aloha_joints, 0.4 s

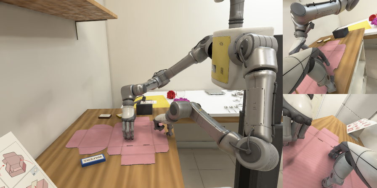R joints 47 30 -59 97 70 -58 -20, 582 12 18, -2 1 -100, 11 99 1, 77, tips 11 3 134, 25 96 136, 6 97 135, -11 99 131. L joints 10 34 -53 131 20 -58 27, 411 20 18, -3 -27 -96, -70 70 -18, 22, tips 15 -24 122, 17 -77 124, 6 -47 81, -11 -43 71. Torso joints 795. Base. Camera 526 1009 489, -1 -97 -25, -100 2 -5
[0.169, 0.591, -0.931, 2.287, 0.353, -1.012, 0.471, 0.21, 0.015, -0.024, 0.122, 0.017, -0.077, 0.124, 0.006, -0.047, 0.081, -0.011, -0.043, 0.071, 0.826, 0.531, -1.028, 1.699, 1.214, -1.018, -0.357, 0.74, 0.011, 0.003, 0.134, 0.025, 0.096, 0.136, 0.006, 0.097, 0.135, -0.011, 0.099, 0.131, 0.795, 0.000, 0.000, 0.000]

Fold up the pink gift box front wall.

[0.151, 0.589, -0.939, 2.266, 0.343, -0.984, 0.458, 0.20, 0.015, -0.025, 0.122, 0.017, -0.077, 0.124, 0.006, -0.047, 0.081, -0.011, -0.043, 0.072, 0.814, 0.527, -1.029, 1.679, 1.227, -1.004, -0.383, 0.72, 0.011, 0.006, 0.135, 0.025, 0.096, 0.136, 0.007, 0.097, 0.135, -0.011, 0.099, 0.131, 0.794, 0.000, 0.000, 0.000]
